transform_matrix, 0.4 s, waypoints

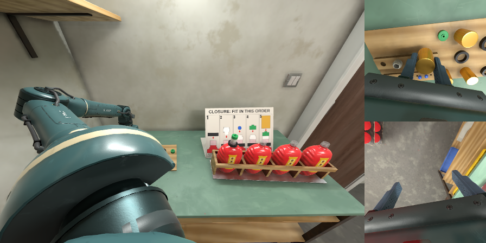R 377 -299 344, 0 0 -100, 0 100 0, 110. L 134 695 94, 0 0 -100, 64 -77 0, 35. Base. Head 56 32. Camera 79 74 588, 47 70 -54, 83 -56 0
right matrix: -1.000 0.002 0.001 0.377 0.002 1.000 -0.001 -0.299 -0.001 -0.001 -1.000 0.344; gripper: 0.110
left matrix: 0.769 0.639 0.003 0.134 0.639 -0.769 0.004 0.695 0.005 -0.002 -1.000 0.094; gripper: 0.035
base: 0.000 0.000 0.000
head: 0.977 0.566

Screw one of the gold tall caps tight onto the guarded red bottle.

right matrix: -1.000 0.002 0.001 0.377 0.002 1.000 -0.001 -0.299 -0.001 -0.001 -1.000 0.343
left matrix: 0.492 0.871 0.004 0.222 0.871 -0.492 0.002 0.601 0.004 0.002 -1.000 0.173; gripper: 0.030
